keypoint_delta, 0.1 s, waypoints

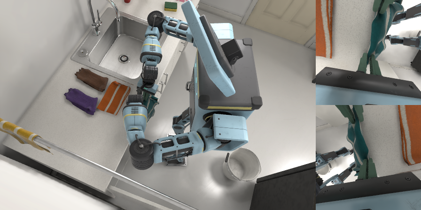R 14 1220 625, -10 97 -22, -92 -1 39, 3. L -29 1222 514, 3 100 8, 92 1 -39, 10. Base. Camera 2173, 7 90 43, 100 -7 0

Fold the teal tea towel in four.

R472506511488501507497499503 L473506511488500506496498502 B500500500
